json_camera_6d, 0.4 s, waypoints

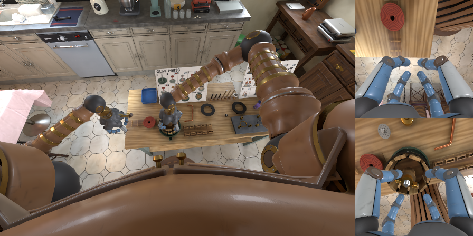R -46 33 853, 0 42 91, 57 75 -34, 90, tips 0 -55 179, 55 0 179, 0 55 179, -55 0 179. L -364 57 796, 0 42 91, 78 56 -27, 34, tips 0 27 179, 27 0 179, 0 -27 179, -27 0 179. Base. Camera 1743, 0 -42 -91
{"right": {"position": [-0.046, 0.033, 0.853], "rotation": [0.822, -0.517, 0.239, 0.569, 0.746, -0.345], "gripper": 0.090, "thumb": [0.000, -0.055, 0.179], "index": [0.055, 0.000, 0.179], "middle": [0.000, 0.055, 0.179], "ring": [-0.055, 0.000, 0.179]}, "left": {"position": [-0.364, 0.057, 0.796], "rotation": [0.623, -0.709, 0.331, 0.782, 0.564, -0.265], "gripper": 0.034, "thumb": [0.000, 0.027, 0.179], "index": [0.027, 0.000, 0.179], "middle": [0.000, -0.027, 0.179], "ring": [-0.027, 0.000, 0.179]}, "base": [0.000, 0.000, 0.000]}

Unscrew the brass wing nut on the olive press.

{"right": {"position": [-0.054, 0.043, 0.848], "rotation": [0.822, -0.517, 0.239, 0.569, 0.747, -0.344], "gripper": 0.090, "thumb": [0.000, -0.056, 0.178], "index": [0.054, 0.000, 0.179], "middle": [0.000, 0.054, 0.179], "ring": [-0.054, 0.000, 0.179]}, "left": {"position": [-0.364, 0.057, 0.797], "rotation": [0.623, -0.708, 0.331, 0.782, 0.564, -0.265], "gripper": 0.034, "thumb": [0.000, 0.027, 0.179], "index": [0.027, 0.000, 0.179], "middle": [0.000, -0.027, 0.179], "ring": [-0.027, 0.000, 0.179]}, "base": [0.000, 0.000, 0.000]}
